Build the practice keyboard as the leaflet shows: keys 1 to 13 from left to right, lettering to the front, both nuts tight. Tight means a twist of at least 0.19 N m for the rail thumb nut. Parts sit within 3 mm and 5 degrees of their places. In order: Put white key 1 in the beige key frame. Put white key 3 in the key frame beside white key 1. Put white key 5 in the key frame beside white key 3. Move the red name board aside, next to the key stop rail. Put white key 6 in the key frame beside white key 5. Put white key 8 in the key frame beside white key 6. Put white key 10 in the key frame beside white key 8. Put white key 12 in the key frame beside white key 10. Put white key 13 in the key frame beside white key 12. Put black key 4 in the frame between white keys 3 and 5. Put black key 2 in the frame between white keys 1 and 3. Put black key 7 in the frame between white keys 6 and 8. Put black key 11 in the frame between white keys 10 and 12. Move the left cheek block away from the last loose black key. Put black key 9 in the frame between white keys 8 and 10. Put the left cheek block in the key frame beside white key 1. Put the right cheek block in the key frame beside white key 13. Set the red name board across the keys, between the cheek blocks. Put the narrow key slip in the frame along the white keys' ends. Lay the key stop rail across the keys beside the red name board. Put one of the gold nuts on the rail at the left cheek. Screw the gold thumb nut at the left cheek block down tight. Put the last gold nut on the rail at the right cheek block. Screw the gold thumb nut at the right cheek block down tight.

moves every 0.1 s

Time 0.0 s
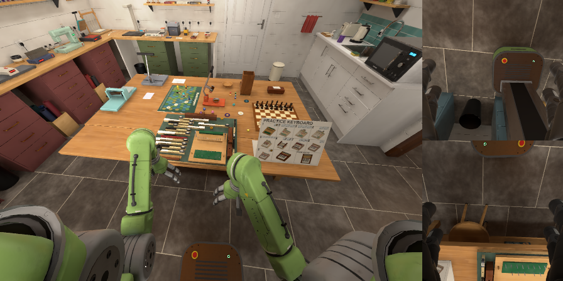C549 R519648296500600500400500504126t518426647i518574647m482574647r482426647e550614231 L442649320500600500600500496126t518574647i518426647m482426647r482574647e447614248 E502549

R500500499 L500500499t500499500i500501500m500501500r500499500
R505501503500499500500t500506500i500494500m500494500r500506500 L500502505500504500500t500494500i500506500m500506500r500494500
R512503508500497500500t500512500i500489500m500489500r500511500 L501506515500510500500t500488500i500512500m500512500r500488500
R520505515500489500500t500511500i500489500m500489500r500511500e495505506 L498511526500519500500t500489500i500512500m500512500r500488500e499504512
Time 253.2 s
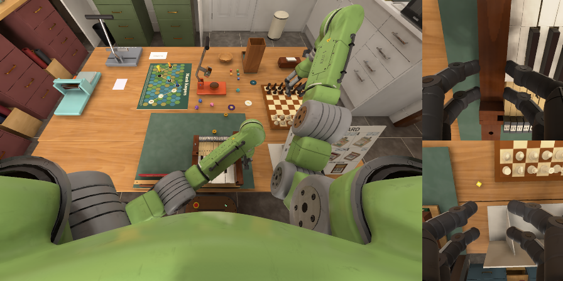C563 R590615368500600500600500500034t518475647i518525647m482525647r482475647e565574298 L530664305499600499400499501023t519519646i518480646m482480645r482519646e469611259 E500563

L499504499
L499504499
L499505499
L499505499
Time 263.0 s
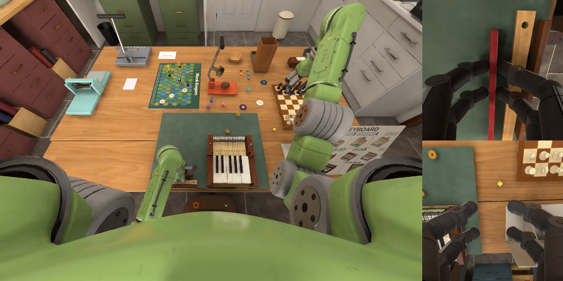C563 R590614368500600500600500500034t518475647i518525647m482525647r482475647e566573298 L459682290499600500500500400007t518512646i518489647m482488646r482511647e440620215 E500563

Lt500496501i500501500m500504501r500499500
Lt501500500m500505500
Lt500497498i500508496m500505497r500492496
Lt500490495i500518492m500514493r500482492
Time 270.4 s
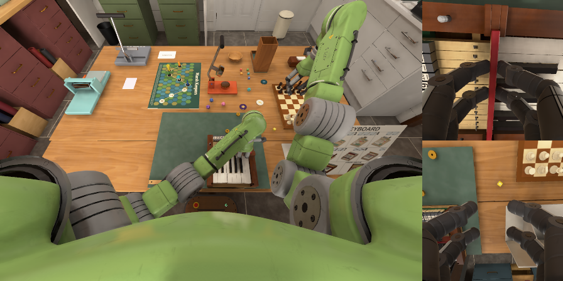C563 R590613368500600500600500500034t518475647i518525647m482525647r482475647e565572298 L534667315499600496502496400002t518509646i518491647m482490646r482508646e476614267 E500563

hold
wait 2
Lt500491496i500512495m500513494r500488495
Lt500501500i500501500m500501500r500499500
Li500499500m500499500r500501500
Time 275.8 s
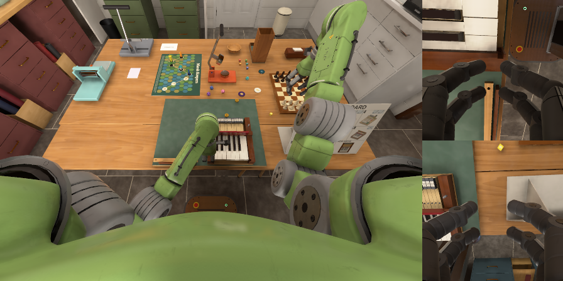C563 R590613368500600500600500500034t518475647i518525647m482525647r482475647e565572298 L491663310501600498500498400016t518516647i518484646m482484647r482516646e451616249 E500563

L447511493
L449511493501500501500
L452511493
L458510494501501501500
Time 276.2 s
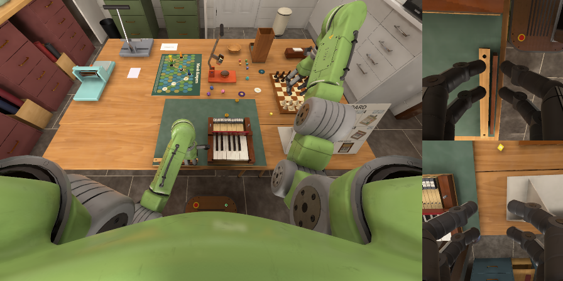C563 R590613368500600500600500500034t518475647i518525647m482525647r482475647e566572298 L471667307501600499500499400016t518516647i518484646m482484647r482516646e445619237 E500563

L465510495
L476511496
L486511498
L494507499
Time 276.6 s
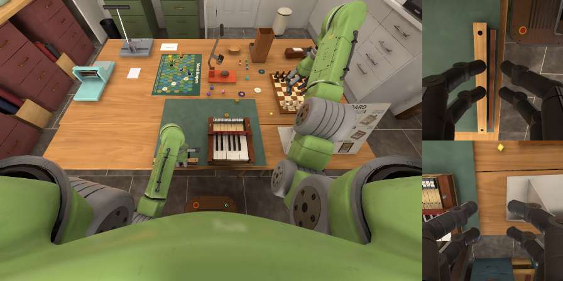C563 R590613368500600500600500500034t518475647i518525647m482525647r482475647e566572298 L463671306501600500499500400016t518516647i518484646m482484647r482516646e445621232 E500563

L498503499
hold
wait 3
L500499499
hold
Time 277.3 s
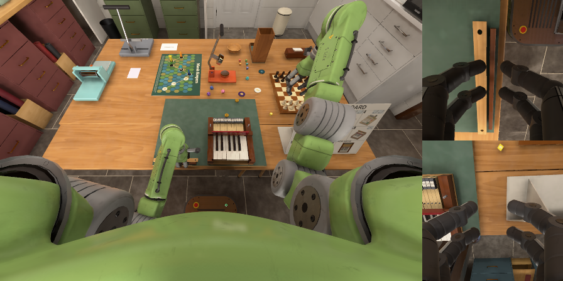C563 R590613368500600500600500500034t518475647i518525647m482525647r482475647e566572298 L462672306500600500499500400016t518516647i518484646m482484647r482516646e445621232 E500563

L500500499
hold
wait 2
L499509499e500498499
L499517500
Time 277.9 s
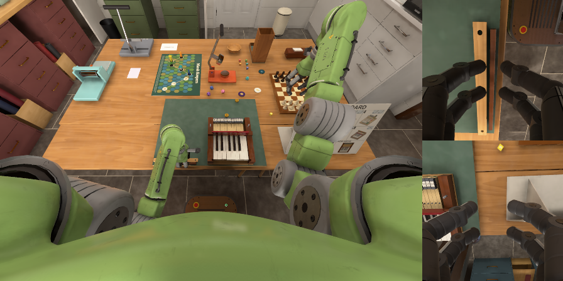C563 R590613368500600500600500500034t518475647i518525647m482525647r482475647e566572298 L462673306500600500499500400016t518516647i518484646m482484647r482516646e445621232 E500563

L499520500
L499518500
L499516499
L499513499
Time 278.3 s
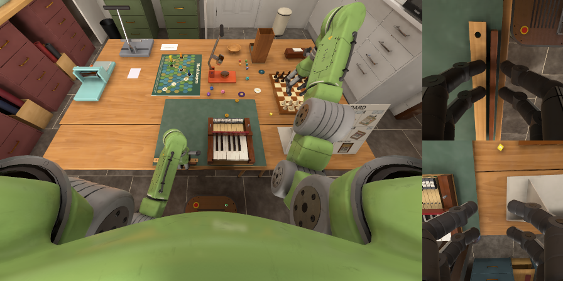C563 R590614368500600500600500500034t518475647i518525647m482525647r482475647e566572298 L462682306500600500499500400016t518516647i518484646m482484647r482516646e445624232 E500563

L500507499
L500502499
hold
Lt500497500i500502500m500503500r500498500
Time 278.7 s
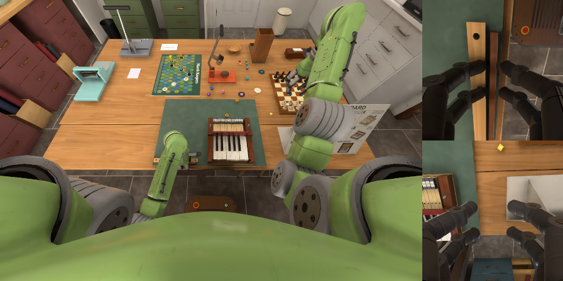C563 R590614368500600500600500500034t518475647i518525647m482525647r482475647e565572298 L462684306500600500499500400016t518516647i518484646m482484647r482516646e445624231 E500563

Lt500495500i500505500m500505500r500495500
Lt500495500m500505500
Lt500495500i500505500m500505500r500495500
Lt500495500i500505500m500505500r500495500
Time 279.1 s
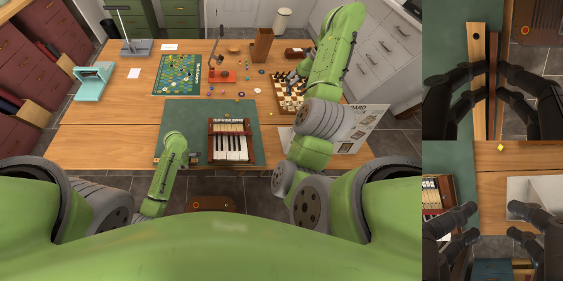C563 R590614368500600500600500500034t518475647i518525647m482525647r482475647e565572298 L462684306500600500499500400007t518511647i518488647m482488647r482512646e445624231 E500563

Lt500499500i500505500m500503500r500495500
Lt500496498i500505498m500506498r500495498
Lt500490495i500514493m500515493r500486493
Lt500483492i500522488m500523488r500478488
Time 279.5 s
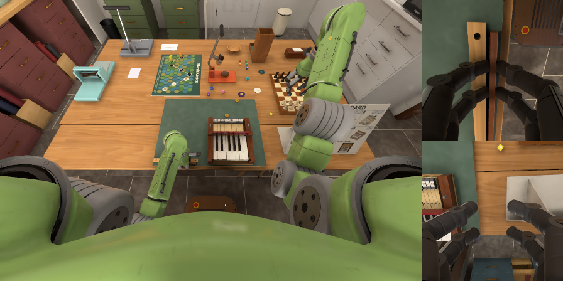C563 R590614368500600500600500500034t518475647i518525647m482525647r482475647e565572298 L462684306500600500499500400004t518510647i518490647m482490647r482510647e445624231 E500563

Lt500482491i500524487m500524487r500477487
Li500523488
hold
hold
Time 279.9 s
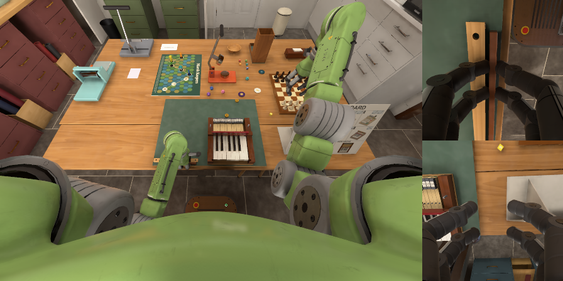C563 R590614368500600500600500500034t518475647i518525647m482525647r482475647e565572298 L462684306500600500499500400002t518509646i518491646m482491646r482509646e445624231 E500563

L499489500
L499478500
L500465499
L503459498
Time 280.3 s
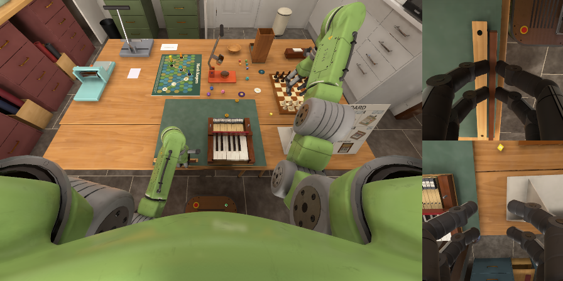C563 R590614368500600500600500500034t518475647i518525647m482525647r482475647e566572298 L462674306500600500499500400002t518509646i518491646m482491646r482509646e445622231 E500563

L515459499502500500500
L530466499503500500500
L543480498505500500500
L551492498506500500500
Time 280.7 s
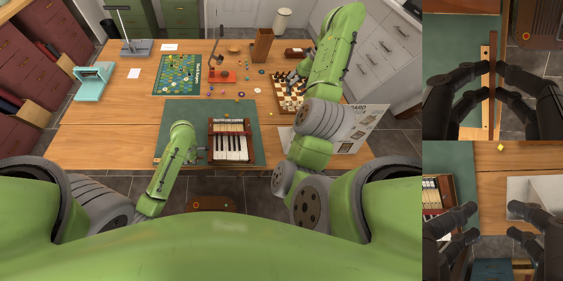C563 R590614368500600500600500500034t518475647i518525647m482525647r482475647e566572298 L473662306500600505499505400002t518509646i518491646m482491646r482509646e443616234 E500563

L555498498506500500500
L556499498506500499500e509504521
L556499498506500499500
L555498498506500498500
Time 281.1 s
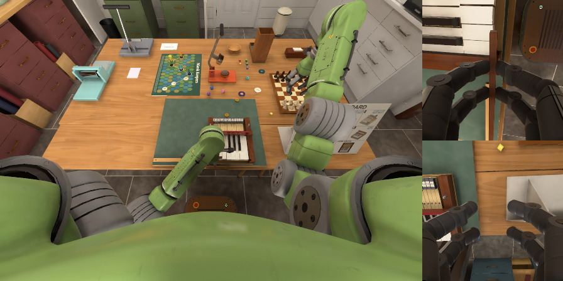C563 R590613368500600500600500500034t518475647i518525647m482525647r482475647e565572298 L499661306499599515499515401002t518509646i518491646m482491646r482509646e446616242 E500563

L556498498506500498500
L555499498506500499500
L554498498507500499500
L551499498506500499500
